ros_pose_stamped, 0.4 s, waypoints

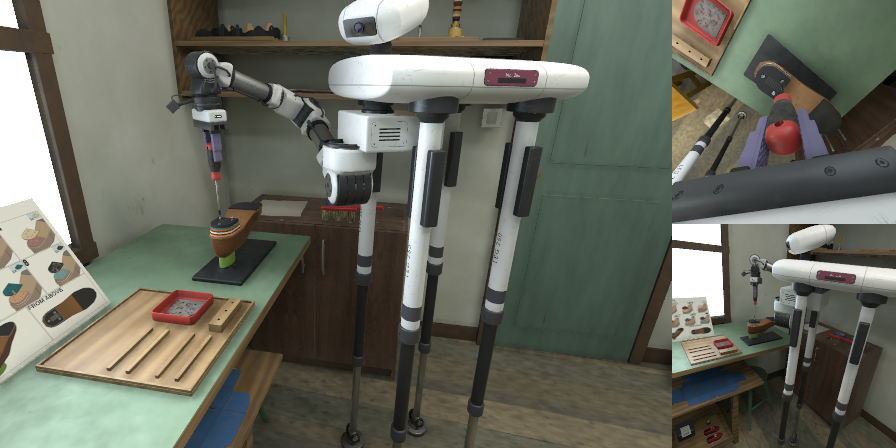R 559 -187 338, -4 -2 -100, 38 -92 0, 32. Base. Camera 567 874 521, -30 -89 -35, -95 31 2
pose: {position: {x: 0.5587, y: -0.1873, z: 0.3383}, orientation: {x: 0.981, y: 0.194, z: -0.021, w: 0.006}}
gripper: {position: 0.0315}
base: {forward: 0.0000, left: 0.0000, turn_left: 0.000}

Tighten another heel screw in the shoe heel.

pose: {position: {x: 0.5606, y: -0.1879, z: 0.3383}, orientation: {x: 0.764, y: 0.645, z: -0.017, w: 0.011}}
gripper: {position: 0.0223}
base: {forward: 0.0006, left: 0.0001, turn_left: 0.001}
